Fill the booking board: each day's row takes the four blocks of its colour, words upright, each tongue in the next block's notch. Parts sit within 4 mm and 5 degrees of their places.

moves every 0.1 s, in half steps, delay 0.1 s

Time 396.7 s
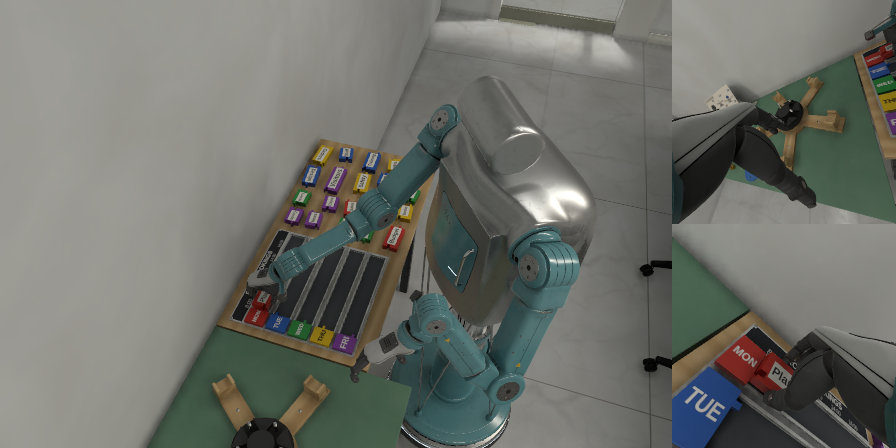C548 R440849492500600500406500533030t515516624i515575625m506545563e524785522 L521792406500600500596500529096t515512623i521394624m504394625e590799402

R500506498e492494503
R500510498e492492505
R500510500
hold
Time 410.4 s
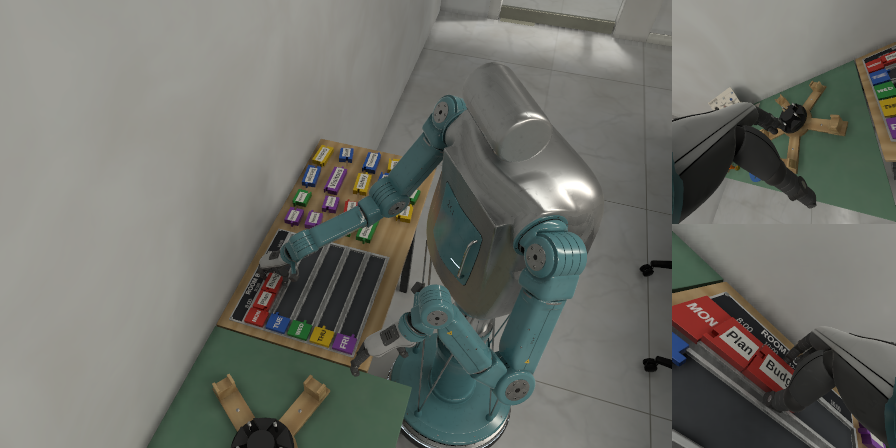C548 R447851510500600500405500532032t515514624i515577625m506544563e534786536 L521785406500600500596500529096t515512623i521394624m504394625e592788397

Rt500497500
R500500500i500503500
R500482500i500501500
R500460500e501504516
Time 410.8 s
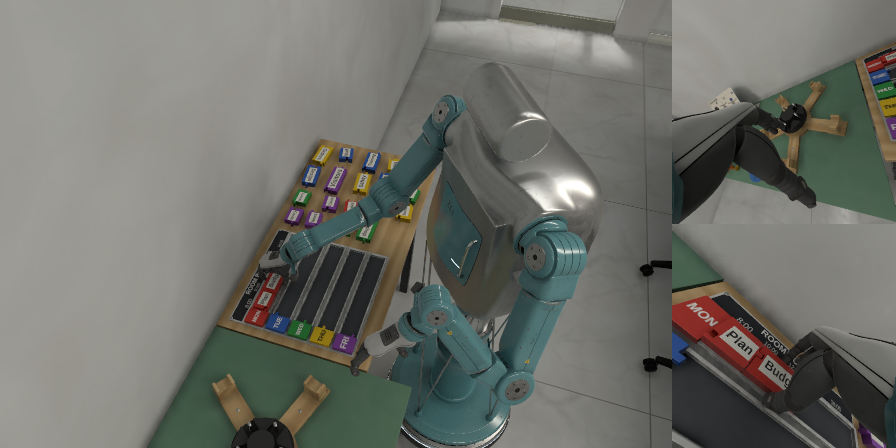C548 R447851510500600500405500532036t515512624i515581625m506544563e534786536 L521785406500600500596500529096t515512623i521394624m504394625e591788397

R503454516t501500500m500499503
R510462537t500501500m500500506
R523474574500498500500m500500506
R535482604t500501500m500500506
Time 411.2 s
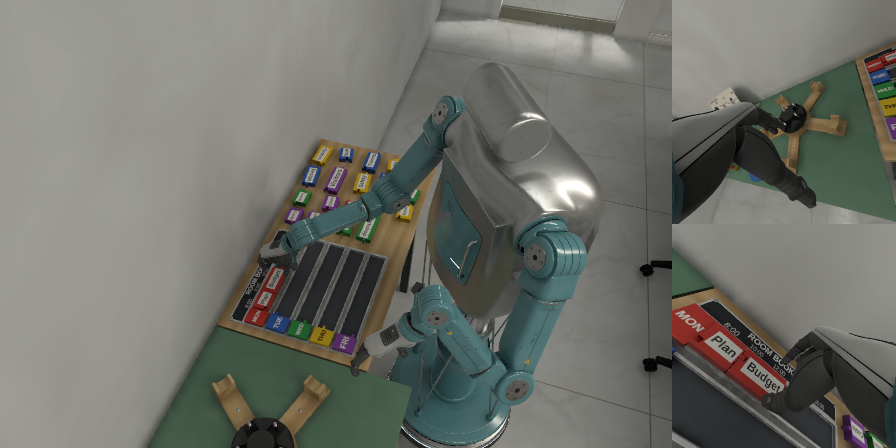C548 R448842516500600500405500532036t515512624i515581625m506544567e536788541 L521785406500600500596500529096t515512623i521394624m504394625e591788397

R544490623500498498500m500500505
R548496625500498498500m500500504
R552500622500496500500
R558502620
